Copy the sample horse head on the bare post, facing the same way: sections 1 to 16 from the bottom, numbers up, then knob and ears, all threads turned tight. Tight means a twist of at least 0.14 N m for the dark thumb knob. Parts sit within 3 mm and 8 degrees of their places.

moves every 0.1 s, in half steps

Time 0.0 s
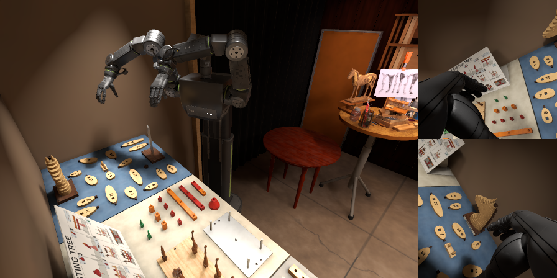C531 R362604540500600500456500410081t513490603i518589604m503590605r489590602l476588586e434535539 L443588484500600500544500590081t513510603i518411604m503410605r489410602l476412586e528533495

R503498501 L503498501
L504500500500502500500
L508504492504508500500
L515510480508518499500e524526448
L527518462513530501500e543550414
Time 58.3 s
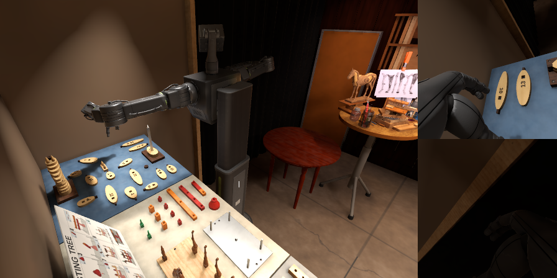C531 R512643672500600500417500555065t512500604i520578605m506578606r492534556l482533550e597580628 L351653535499600500482500402077t513505605i520416606m506416605r492466555l482467550e398594464

L334500463502430530500
L334500463498430531500
L339500465497430529500
L358500470497440528500
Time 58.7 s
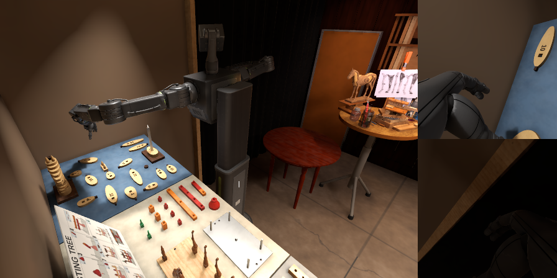C531 R512643672500600500417500555065t512500604i520578605m506578606r492534556l482533550e597580628 L324653530485599497521500402077t513505605i520416606m506416605r492466555l482467550e395594469

L388500477494452522500
L430500484496470515500
hold
hold
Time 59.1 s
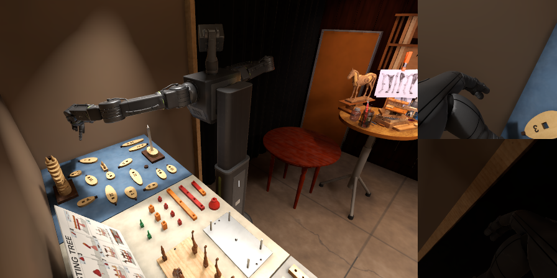C531 R512643672500600500417500555065t512500604i520578605m506578606r492534556l482533550e597580628 L312653527479597492537500407077t513505605i520416606m506416605r492466555l482467550e393595475

hold
hold
hold
R502502499 L502504499
R502514499e500518500 L502514499e499510503
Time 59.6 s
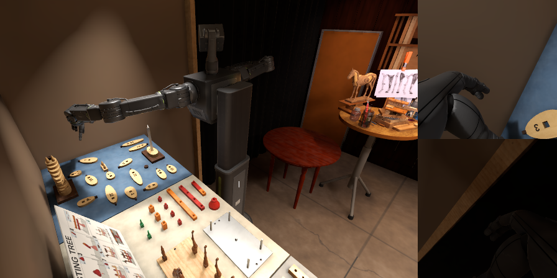C531 R512643672500600500417500555065t512500604i520578605m506578606r492534556l482533550e597580628 L312654527478597491537500407077t513505605i520416606m506416605r492466555l482467550e392595475

R502532499e500536500 L502532499e499528503
R502552499e500554500 L502550499e498550501
R502566499e499562503 L502564499e499562503
R502572499e497564503 L502570499e499566503
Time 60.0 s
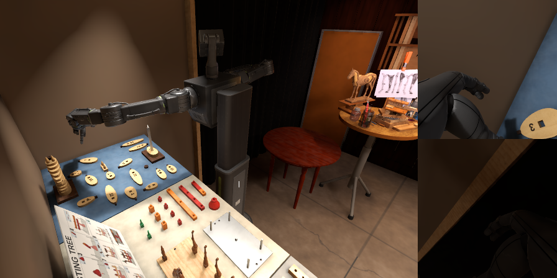C531 R512650672500600500417500555065t512500604i520578605m506578606r492534556l482533550e597587628 L312661527478597491537500407077t513505605i520416606m506416605r492466555l482467550e392602475

R501570497e499564503 L502568499e499564503
R501564497e499562503 L502564499e499562503
R502558499e500560500 L502558499e500558500
R502550499e500558500 L502550499e500556500
